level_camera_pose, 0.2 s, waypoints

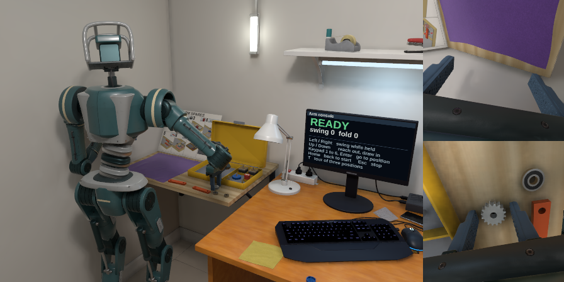R 8 801 1726, 0 100 0, -55 0 -84, 47. L -501 667 2015, 27 82 50, -64 54 -55, 110. Base. Camera 813, -1 31 95, 100 2 0
R502700681500600500445500416047 L375667754527582550436554445110 B500500500

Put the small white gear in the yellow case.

R502700681500600500445500416023
